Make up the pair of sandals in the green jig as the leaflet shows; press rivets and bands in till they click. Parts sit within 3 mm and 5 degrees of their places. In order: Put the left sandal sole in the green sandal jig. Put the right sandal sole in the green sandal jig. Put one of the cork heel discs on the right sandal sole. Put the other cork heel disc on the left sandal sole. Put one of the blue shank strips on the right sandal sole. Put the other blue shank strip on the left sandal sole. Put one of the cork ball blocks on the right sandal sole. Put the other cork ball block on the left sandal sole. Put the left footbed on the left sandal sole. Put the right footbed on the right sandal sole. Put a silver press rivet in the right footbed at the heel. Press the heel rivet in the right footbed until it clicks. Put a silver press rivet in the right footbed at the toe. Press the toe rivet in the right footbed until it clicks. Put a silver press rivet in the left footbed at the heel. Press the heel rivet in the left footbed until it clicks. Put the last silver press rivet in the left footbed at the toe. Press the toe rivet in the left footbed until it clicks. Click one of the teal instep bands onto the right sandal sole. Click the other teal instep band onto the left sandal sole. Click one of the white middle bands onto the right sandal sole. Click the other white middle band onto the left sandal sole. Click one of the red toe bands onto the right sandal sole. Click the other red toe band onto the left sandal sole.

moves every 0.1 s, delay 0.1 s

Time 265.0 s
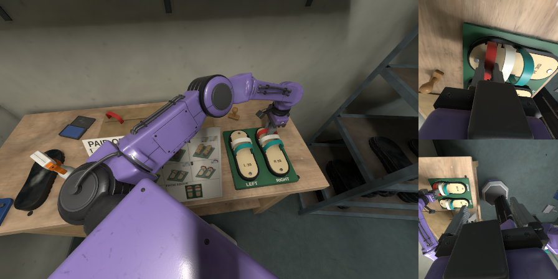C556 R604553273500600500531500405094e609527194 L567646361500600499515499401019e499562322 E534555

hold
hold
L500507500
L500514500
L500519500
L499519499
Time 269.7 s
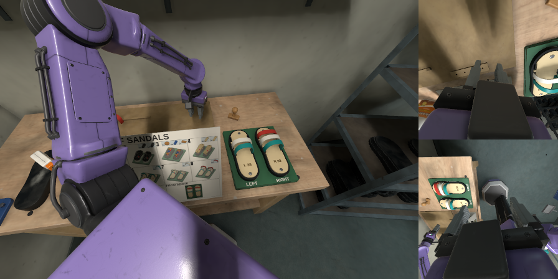C556 R604553273500600500531500405094e609527194 L477633375501600500597499476034e439523321 E534555

L435500511500475501500
L435500511500475501500
L435500511500476501500e476502493
L435500510500476501500e475504494
L434501510500476501500
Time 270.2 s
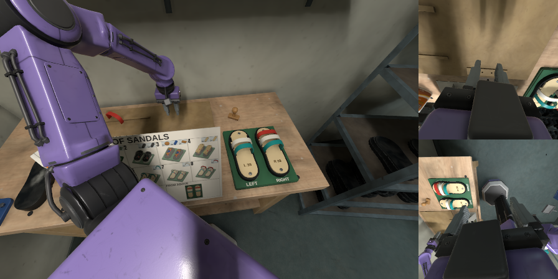C556 R604553273500600500531500405094e609527194 L452633378501600500600499508034e430523318 E534555

L434500511500476501500
L434500510500476500500
L435500510500476500500e490507501
L435500510500475500500
L435500510500475501500e496510506
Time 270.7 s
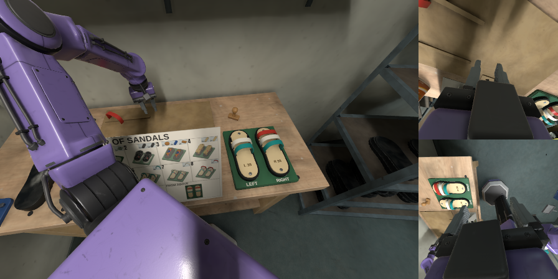C556 R604553273500600500531500405094e610527194 L422633383501600500589499545034e421526317 E534555

L435500510500475501500e495512508
L435500511500476501500
L435500511500476501500
L435500510500476501500
L436500510500476500500
